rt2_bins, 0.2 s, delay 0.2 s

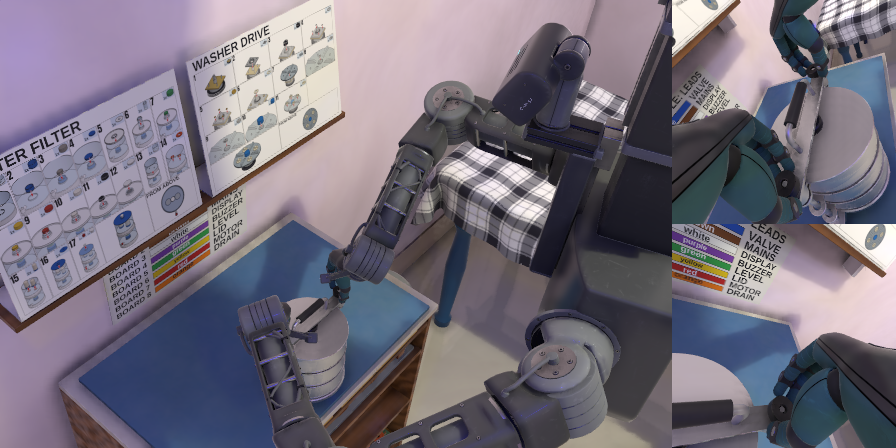R 468 -91 198, 0 0 -100, 59 -81 0, 26, tips 14 26 124, 24 67 125, 6 66 125, -10 42 56. L 525 90 197, 0 1 -100, -32 95 1, 27, tips 15 -26 124, 24 -68 125, 6 -67 125, -10 -43 56. Base. Camera 156 933 1390, 23 -69 -68, -93 -37 7

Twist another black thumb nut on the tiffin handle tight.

0 128 128 128 127 128 194 177 128 128 128 128 128 128 128 128 128 128 127 132 128 127 128 128 127 186 174 128 127 128 128 128 128 128 128 128 128 128 132 128 128 128
